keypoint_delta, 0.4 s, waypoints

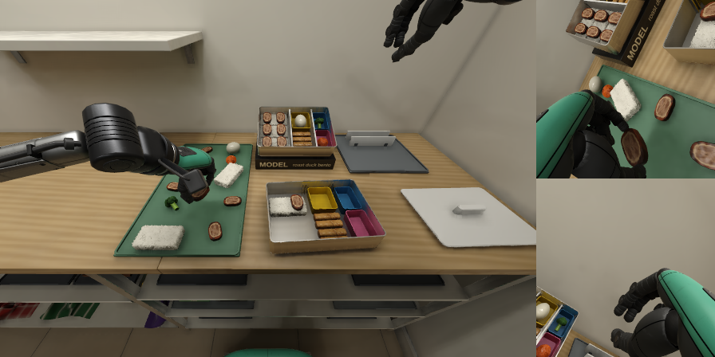R 218 39 375, 0 82 57, 0 -57 82, 14, tips 15 32 124, 24 62 126, 7 62 125, -10 40 66, -21 40 59. L -160 304 297, -19 98 10, -45 0 -89, 29, tips 15 -15 124, 15 -75 125, 6 -43 72, -9 -41 64, -22 -40 57. Base. Head 0 34. Camera 401, 0 67 74, 100 0 0

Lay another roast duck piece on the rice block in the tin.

R501500501500504496500498503t500499500i500500500m500499501r500500500l500500500 L657499520513501481478501483t500497500i501503499m500500501r500500500l500500500 B500500500 E500500
